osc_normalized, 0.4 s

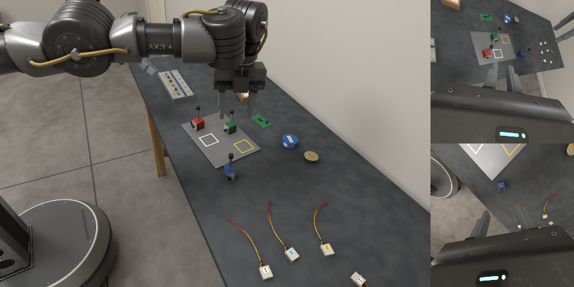R 690 -475 237, -3 -6 -100, 90 -44 0, 56. L 585 -167 229, 58 -53 -62, -43 -84 33, 20. Camera 389 -892 605, 38 63 -68, 87 -48 4

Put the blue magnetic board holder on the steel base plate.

[-0.001, -0.002, -0.153, 0.000, 0.000, 0.000, -0.02, -0.002, -0.003, -0.150, 0.000, 0.000, 0.000, 0.64]
